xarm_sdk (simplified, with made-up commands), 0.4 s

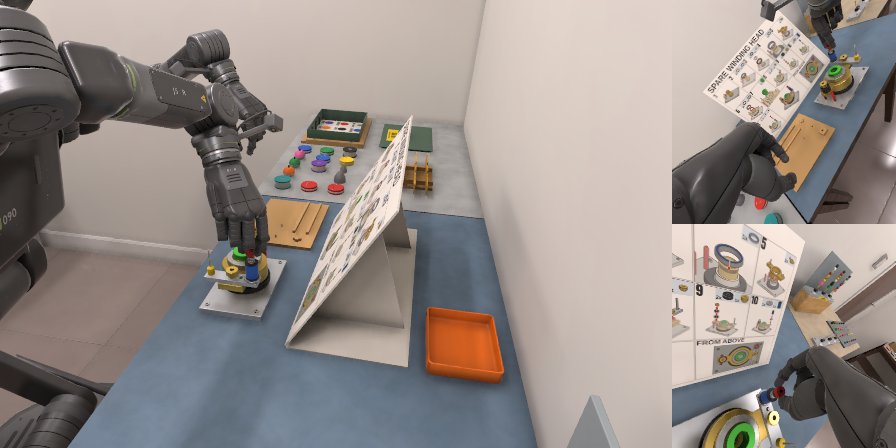R 500 -82 128, 0 0 -100, 50 -87 0, 0, tips 6 38 124, 23 56 124, 7 45 69, -10 42 62, -22 41 56. L 435 274 162, 0 1 -100, -81 58 0, 7, tips 15 -31 124, 15 -63 125, 7 -43 74, -10 -40 66, -21 -39 59. Base. Camera 619 -703 533, 2 87 -50, 100 -1 3
right.set_servo_cartesian([500.0, -82.2, 128.1, -180.0, 0.0, 30.1])
right.set_gripper_position(0)
right.move_thumb(6.2, 38.0, 123.6)
right.move_index(23.3, 56.2, 123.8)
right.move_middle(6.6, 44.7, 69.2)
right.move_ring(-9.7, 41.9, 62.0)
right.move_little(-21.5, 41.0, 55.8)
left.set_servo_cartesian([434.8, 274.4, 161.8, 179.8, 0.5, -125.8])
left.set_gripper_position(62)
left.move_thumb(15.4, -31.0, 124.5)
left.move_index(15.5, -62.9, 125.3)
left.move_middle(6.6, -43.3, 73.8)
left.move_ring(-10.0, -40.2, 65.8)
left.move_little(-21.4, -38.9, 59.5)
base.move(0.0, 0.0, 0.0)

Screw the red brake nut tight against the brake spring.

right.set_servo_cartesian([500.1, -82.4, 128.1, -180.0, 0.0, 30.0])
right.set_gripper_position(48)
right.move_thumb(6.1, 32.5, 123.5)
right.move_index(25.0, 62.7, 123.8)
right.move_middle(6.6, 44.6, 69.2)
right.move_ring(-9.7, 41.9, 62.2)
right.move_little(-20.9, 41.1, 54.9)
left.set_servo_cartesian([434.9, 274.4, 161.8, 179.8, 0.6, -125.8])
left.set_gripper_position(64)
left.move_thumb(15.3, -31.2, 124.5)
left.move_index(14.9, -63.6, 125.2)
left.move_middle(6.6, -43.3, 73.7)
left.move_ring(-10.1, -40.9, 64.8)
left.move_little(-21.0, -39.0, 59.2)
